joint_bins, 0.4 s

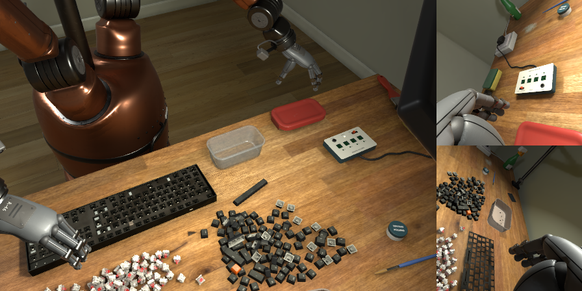R joints 65 5 -4 91 34 56 -87, 271 -588 255, 0 0 -100, 100 0 0, 81, tips 13 -10 103, 18 89 104, 3 90 105, -11 90 102. L joints -45 50 -41 93 2 15 15, 593 36 148, 0 0 -100, -100 0 0, 81, tips 13 10 103, 18 -89 104, 3 -89 105, -11 -90 102. Torso joints 19. Camera 580 -796 770, -16 66 -73, 97 24 0

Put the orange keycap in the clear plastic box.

128 128 128 128 128 128 128 193 128 128 128 125 128 128 130 86 98 130 82 100 128 128 128 128 128 128 128 255 128 128 128 128 128 128 128 128 128 128 128 128 128
